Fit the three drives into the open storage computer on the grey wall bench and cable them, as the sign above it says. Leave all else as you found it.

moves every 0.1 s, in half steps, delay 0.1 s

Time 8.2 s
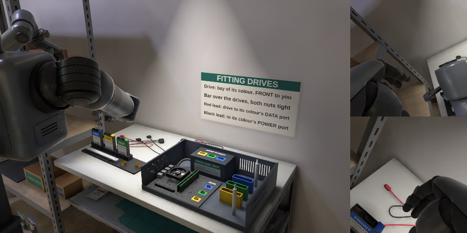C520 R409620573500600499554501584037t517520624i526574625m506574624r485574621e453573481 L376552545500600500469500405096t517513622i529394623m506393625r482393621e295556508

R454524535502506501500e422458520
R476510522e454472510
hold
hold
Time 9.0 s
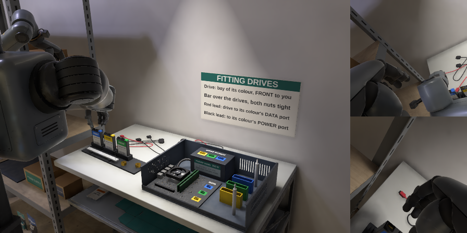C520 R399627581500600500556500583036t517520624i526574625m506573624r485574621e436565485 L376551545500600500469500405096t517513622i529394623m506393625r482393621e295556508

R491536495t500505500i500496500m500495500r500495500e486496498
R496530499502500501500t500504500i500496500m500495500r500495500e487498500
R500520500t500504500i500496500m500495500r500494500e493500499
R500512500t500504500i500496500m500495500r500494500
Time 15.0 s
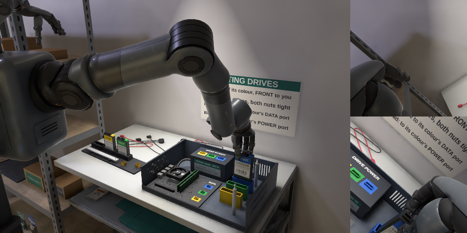C520 R555621479500600500550500587009t517534623i525560624m506558625r487556621e509517397 L377518544508597525451525416096t517513622i529394623m506393625r482393621e293539509

R502502504501498498500
R502504513500494497500
R502512513498494499500
R501520508498496499500
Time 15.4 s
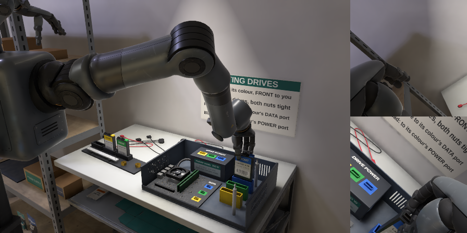C520 R556622480501600500548500588009t517534623i525560624m506558625r487556621e510518398 L377518544508597525451525416096t517513622i529394623m506393625r482393621e293539509

R500530503
R499540502
R500546500
R498550499
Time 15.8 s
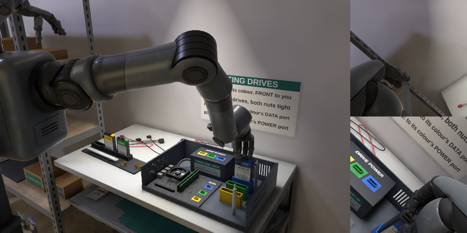C520 R556628481501600499546500589009t517534623i525560624m506558625r487556621e512523400 L377518544508597525451525416096t517513622i529394623m506393625r482393621e293539509

R498538499
R500518500
hold
hold
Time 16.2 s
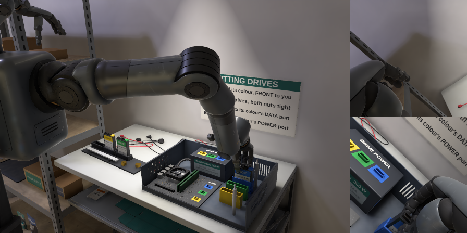C520 R556636481501600499546500589009t517534624i525560624m506558624r487556621e513530400 L377518544508597525451525416096t517513622i529394623m506393625r482393621e293539509

R499502502
R499500502t501516495i499492497m500494497r500498499
R499498502t501500500i500500501m500499500r500499500
R499496502t500499500i500501500m500501500r500501500
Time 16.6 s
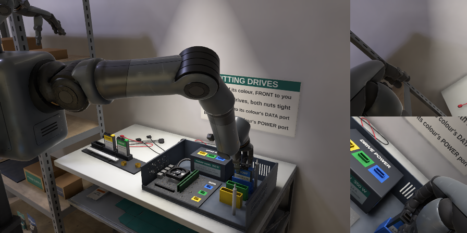C520 R556636481501600499546500589009t517534624i525560624m506558624r487556621e513530400 L377518544508597525451525416096t517513622i529394623m506393625r482393621e293539509

Rt500499500i500502500m500502500r500502500
R499482502t500499499i500502499m500502499r500503500
R500456500t500498500i500503500m500503500r500503500
R488440505t500492499i501508500m500509500r499511500
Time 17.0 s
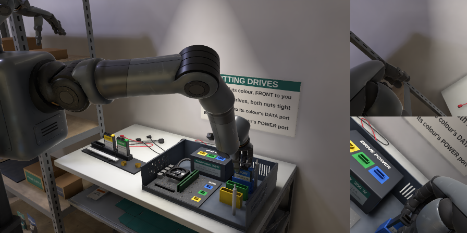C520 R556634481501600499546500589014t517531624i525563624m506560625r486558621e513529400 L377518544508597525451525416096t517513622i529394623m506393625r482393621e293539509

R462440520t500488499i501512500m500513500r499514500
R437454533500502500500t500490500i501509500m500511500
R420472544t500495500r499507500
R412488550502502501500
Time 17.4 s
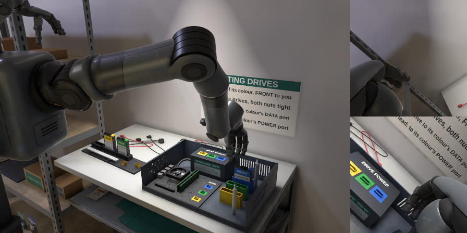C520 R548623485501600499547500588035t517521623i526573624m506572624r485571621e511520399 L376518544508597525451525416096t517513622i529394623m506393625r482393621e293539509

R406496554502502501500
R406500554500502500500r500501500e510520522
R406500554499502502500
R406498556500502500500
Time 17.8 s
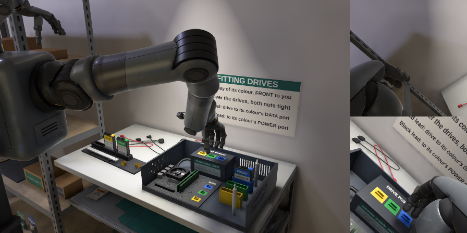C520 R529621496501600500549500587038t517519623i526574624m506574625r485574621e512522401 L377518544508597525451525416096t517513622i529394623m506393625r482393621e293539509

R407502552500504500500
R408500555
R406500554499502502500
R406498554
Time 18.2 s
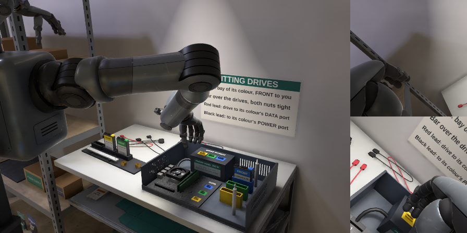C520 R509621509501600500551500586038t517519623i526574624m506574625r485574621e515531409 L377518544508597525451525416096t517513622i529394623m506393625r482393621e293539509

R407500552500502500500
R406500554e496552568
R406500554502502501500e489552577
R407500552502504501500e483550578
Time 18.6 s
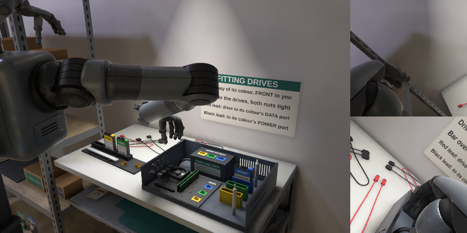C520 R486621522501600500552500586038t517519623i526574624m506574625r485574621e515545427 L377518544508597525451525416096t517513622i529394623m506393625r482393621e293539509

R406500554e475552581
R406498554500502500500e466548585
R406498554500502500500e460540587
R407500552500502500500e454534584
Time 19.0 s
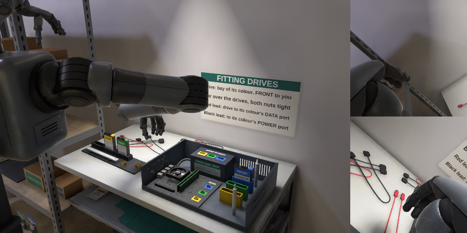C520 R469621532500600500554500584038t517519623i526574624m506574625r485574621e510553440 L377518544508597525451525416096t517513622i529394623m506393625r482393621e293539509

R406504554500502500500e445534582
R407508552e438532578
R412516550502502501500e433530572
R422522544502502501500e436526559
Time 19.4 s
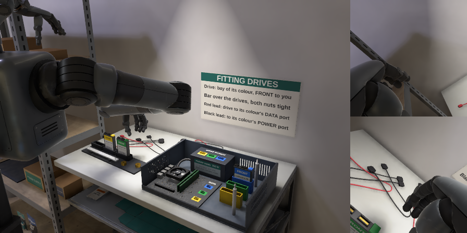C520 R449622544500600499555501583038t517519623i526574624m506574625r485574621e499561459 L377518544508597525451525416096t517513622i529394623m506393625r482393621e293539509

R439522534e446520544
R462516520501502498500
R485506508
R497500500502500501500
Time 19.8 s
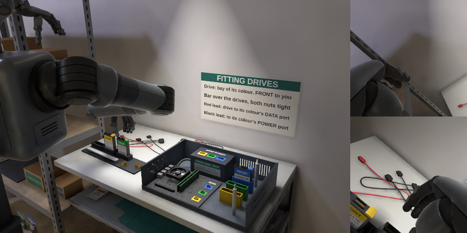C520 R435626552500600499556500583038t517519623i526574624m506574625r485574621e487565469 L376518545508597525451525416096t517513622i529394623m506393625r482393621e293539509

R501500498
hold
R500508497t500504500i500496500m500495500r500495500
R497518492499500502500
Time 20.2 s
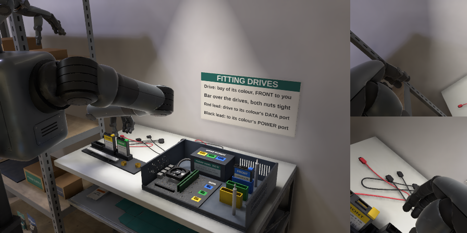C520 R435626552500600500556500583038t517519623i526574624m506574625r485574621e487565469 L377518544508597525451525416096t517513622i529394623m506393625r482393621e293539509

R496530489t500504500i500496500m500495500r500494500
R497536492t500503500i500496500m500495500r500494500
R497534495t500503500i500496500m500495500r500494500
R497526497t500503500i500496500m500495500r501494500
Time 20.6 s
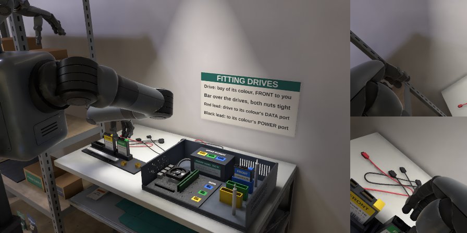C520 R435632550499600499557501582028t517524623i526570624m506568625r486568621e486568468 L377518544508597525451525416096t517513622i529394623m506393625r482393621e293539509

R500518500t500503500i500496500m500495500r501494500
R500508500t500503500i500496500m500495500r501494500
Rt500503500i500496500m500495500r501494500
Rt500504500i500496500m500495500r501494500
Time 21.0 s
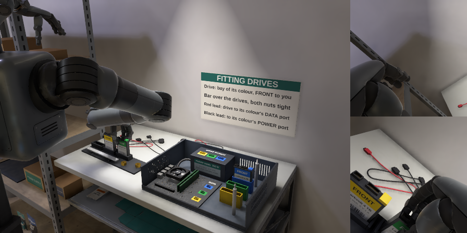C520 R434636550499600499556501583019t517527623i525565625m506562625r486560621e485570467 L377518544508597525451525416096t517513622i529394623m506393625r482393621e293539509

Rt500504500i500496500m500495500r501494500
Rt500504500i500496500m500495500r500495499
Rt500499500i500495500m500500499r500499499
Ri500495500
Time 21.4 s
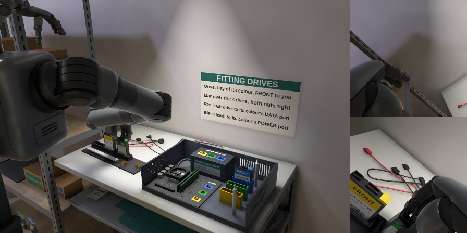C520 R434636550499600500556501583012t517529624i525560625m506557625r487554622e485570467 L377518544508597525451525416096t517513622i529394623m506393625r482393621e293539509

Rt500503500i500499500m500498500r500499499
R501498498t501516496i500495498m500494499
R501490498t502527491i499489495m500491497r500497499
R500472500t503533487i499484493m500490495r500496498e507484504
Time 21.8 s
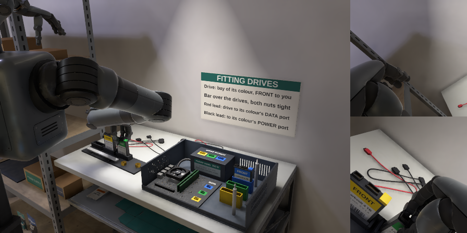C520 R434636550499600499556501583011t517529624i524558625m506556625r487554621e485570467 L377518544508597525451525416096t517513622i529394623m506393625r482393621e293539509

R500444500t503531487m500489494e513474506
R500422494t504531487i499483493m500488494e517468504
R496404486499500502500e520464501
R507400474e526464494
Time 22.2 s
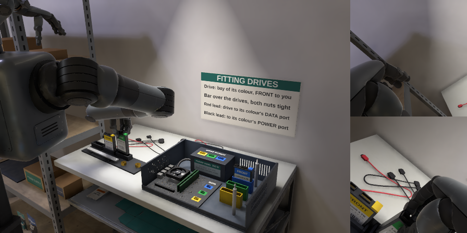C520 R434626549499600500556501583009t517531623i524558625m506556625r487554621e488565468 L377518545508597525451525416096t517513622i529394623m506393625r482393621e293539509

R523408464e537464482
R548432454e552466461
R573462446e562472437
R588486444500498500500e565476419
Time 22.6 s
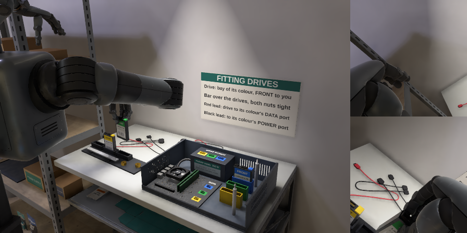C520 R439607542498600500556501583009t517532623i524558625m506556625r487554620e496558463 L376518544508597525451525416096t517513622i529394623m506393625r482393621e293539509

R592496442e562470410
R591498444498498499500
R589500442498498499500
R588500444
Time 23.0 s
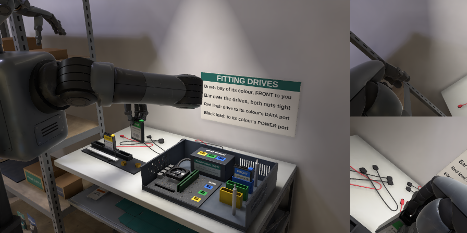C520 R458605530498600500555501583009t517532623i524558625m506556625r487554620e509552444 L377518544508597525451525416096t517513622i529394623m506393625r482393621e293539509

R589500442500498500500
R591498444
R591498444498498499500e508424409
R591498444e498418414
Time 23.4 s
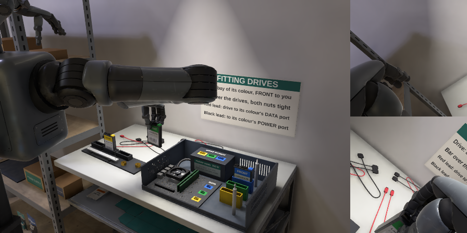C520 R477606518498600500554501584009t517531623i524558625m506556625r487554620e515541422 L377518544508597525451525416096t517513622i529394623m506393625r482393621e293539509

R591498444e487416420
R591498444500498500500
R591498444
R592498442
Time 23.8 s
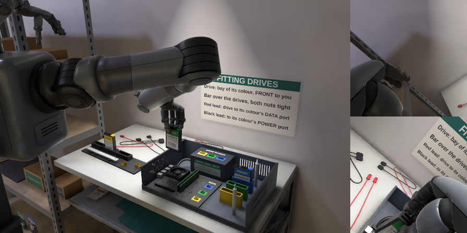C520 R496605505499600500553501585009t517532623i524558625m506556625r487554620e513523405 L377518544508597525451525416096t517513622i529394623m506393625r482393621e293539509

R591498441500500497500
R589498442500498497500
R591498444
R589500442500498500500
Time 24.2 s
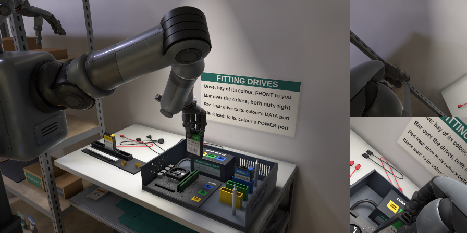C520 R516605493500600500552500586009t517532623i524558625m506556625r487554620e506510395 L377518544508597525451525416096t517513622i529394623m506393625r482393621e293539509

R589500442
R589500442500498500500
R590502445
R580520450
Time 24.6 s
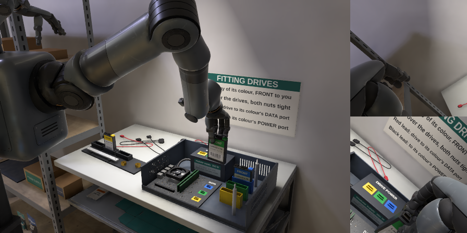C520 R535606480500600500550500586009t517532623i524558625m506556625r487554620e501503391 L377518544508597525451525416096t517513622i529394623m506393625r482393621e293539509

R562552461
R538566477
R516560490
R504544498500498497500
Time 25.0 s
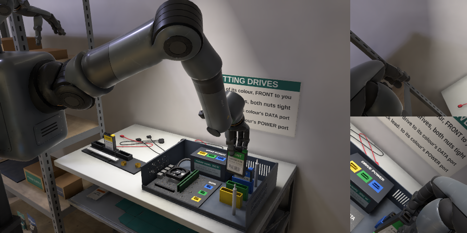C520 R549615471499600500550501586009t517531623i524558625m506556625r487554620e504509391 L377518544508597525451525416096t517513622i529394623m506393625r482393621e293539509

R497524500
R494506500500500500500
R498498499
hold
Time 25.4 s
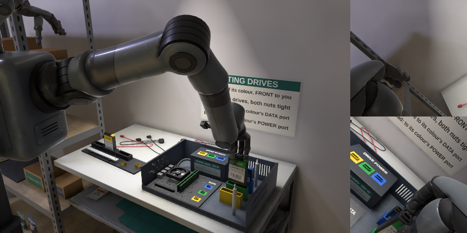C520 R549621471500600500550500587009t517531623i524558625m506556625r487554620e506515391 L377518544508597525451525416096t517513622i529394623m506393625r482393621e293539509

Rt502530487m500487493r500498499
R500500497
hold
R498502499498498496500
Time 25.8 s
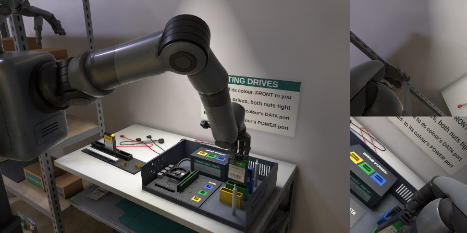C520 R550621471500600500550500587009t517532623i524558625m506556625r487554620e506515391 L377518544508597525451525416096t517513622i529394623m506393625r482393621e293539509

R497510497495494493500
R497516497497494495500
R498520499
R499516502
